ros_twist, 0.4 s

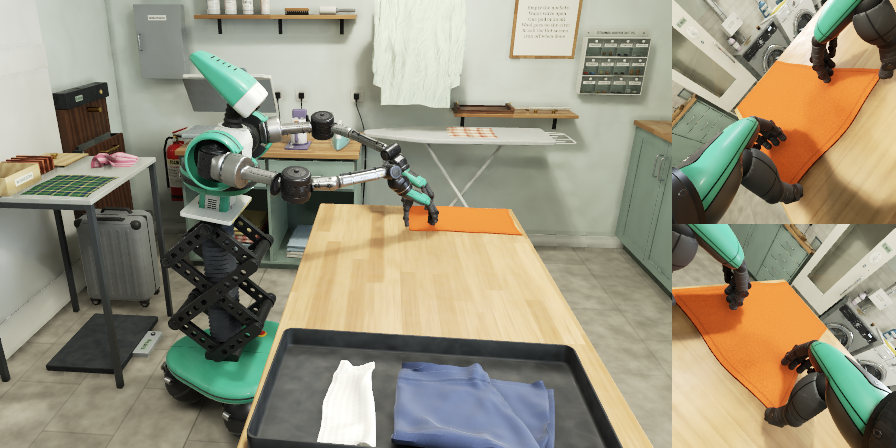R 729 -75 172, 5 0 -100, 95 32 4, 70, tips 15 4 125, 21 89 126, 4 89 125, -13 90 121, -28 91 108. L 720 104 170, 4 -1 -100, -95 31 -4, 70, tips 15 -4 124, 21 -89 125, 4 -89 125, -13 -90 122, -27 -91 108. Base. Camera 672 -1921 879, -12 92 -37, 99 13 0

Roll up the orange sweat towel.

right_twist: {linear: {x: 0.000, y: 0.000, z: -0.018}, angular: {x: 0.00, y: 0.00, z: 0.00}}
right_gripper: {position: 0.070}
right_thumb: {thumb_x: 0.000, thumb_y: 0.000, thumb_z: 0.000}
right_index: {index_x: 0.000, index_y: 0.000, index_z: 0.000}
right_middle: {middle_x: 0.000, middle_y: 0.000, middle_z: 0.000}
right_ring: {ring_x: 0.000, ring_y: 0.000, ring_z: 0.000}
right_little: {little_x: 0.000, little_y: 0.000, little_z: 0.000}
left_twist: {linear: {x: -0.002, y: -0.001, z: -0.018}, angular: {x: 0.00, y: 0.00, z: 0.00}}
left_gripper: {position: 0.070}
left_thumb: {thumb_x: 0.000, thumb_y: 0.000, thumb_z: 0.000}
left_index: {index_x: 0.000, index_y: 0.000, index_z: 0.000}
left_middle: {middle_x: 0.000, middle_y: 0.000, middle_z: 0.000}
left_ring: {ring_x: 0.000, ring_y: 0.000, ring_z: 0.000}
left_little: {little_x: 0.000, little_y: 0.000, little_z: 0.000}
cmd_vel: {linear: {x: 0.000, y: 0.000}, angular: {z: 0.000}}
